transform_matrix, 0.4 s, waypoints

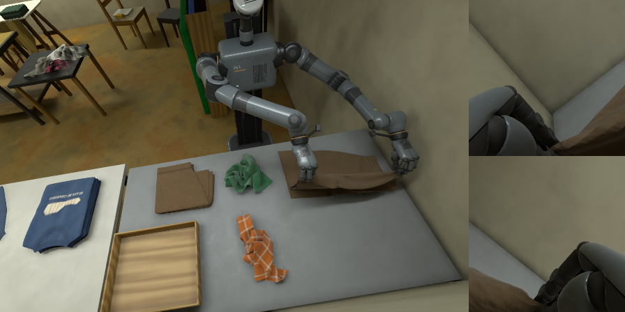R 728 113 230, 32 -1 -95, 95 1 32, 0, tips 17 35 124, 24 50 125, 6 51 125, -13 48 121. L 731 526 135, 43 1 -90, -90 -2 -43, 1, tips 16 -34 124, 24 -51 125, 6 -52 126, -13 -48 121. Base. Camera 1096 -153 999, -57 -1 -82, 14 98 -10
right matrix: -0.008 0.949 0.316 0.728 1.000 0.010 -0.005 0.113 -0.008 0.316 -0.949 0.230; gripper: 0.000; thumb: 0.017 0.035 0.124; index: 0.024 0.050 0.125; middle: 0.006 0.051 0.125; ring: -0.013 0.048 0.121
left matrix: 0.024 -0.902 0.432 0.731 -1.000 -0.019 0.015 0.526 -0.005 -0.432 -0.902 0.135; gripper: 0.001; thumb: 0.016 -0.034 0.124; index: 0.024 -0.051 0.125; middle: 0.006 -0.052 0.126; ring: -0.013 -0.048 0.121
base: 0.000 0.000 0.000

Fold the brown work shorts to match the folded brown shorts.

right matrix: -0.016 0.952 0.305 0.743 1.000 0.016 -0.001 0.113 -0.006 0.305 -0.952 0.240; thumb: 0.022 0.072 0.106; index: 0.022 0.028 0.114; middle: 0.006 0.040 0.118
left matrix: 0.024 -0.906 0.422 0.739 -1.000 -0.017 0.019 0.526 -0.010 -0.422 -0.907 0.141; gripper: 0.000; thumb: 0.022 -0.073 0.105; index: 0.022 -0.028 0.114; middle: 0.006 -0.039 0.119; ring: -0.012 -0.048 0.121
